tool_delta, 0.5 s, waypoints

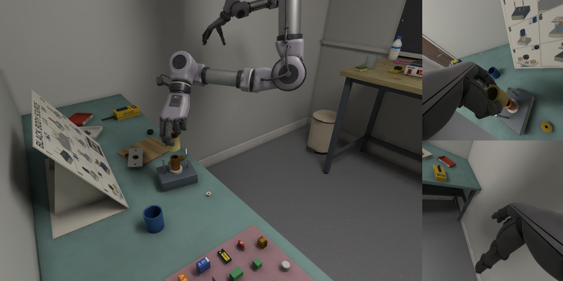R 12 270 1564, 0 100 0, -97 0 26, 96, tips 15 -12 123, 26 105 124, 5 106 125, -16 106 122, -40 102 103. L -129 397 693, 0 100 0, 25 0 97, 36, tips 15 -21 124, 23 -72 125, 5 -72 125, -12 -43 56, -28 -40 50. Base. Camera 564, -1 51 86, 100 2 0

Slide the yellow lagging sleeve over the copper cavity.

L501502532500500499485t502482496i499509498m500507498r500500500l500500500 B500500500
